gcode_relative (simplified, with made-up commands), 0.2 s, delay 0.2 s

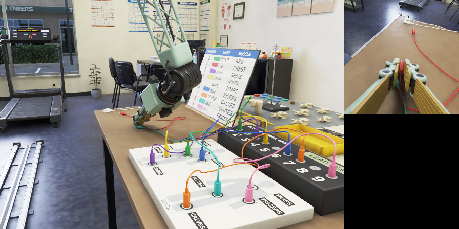R 703 -43 808, -24 78 -57, 96 29 0, 12. Base. Camera 454 -1122 1117, 33 91 -25, 94 -34 0

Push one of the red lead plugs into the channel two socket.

G91 G1 X3.2 Y-5.2 Z30.0 A-0.3 B-1.0 C0.7 S0.0
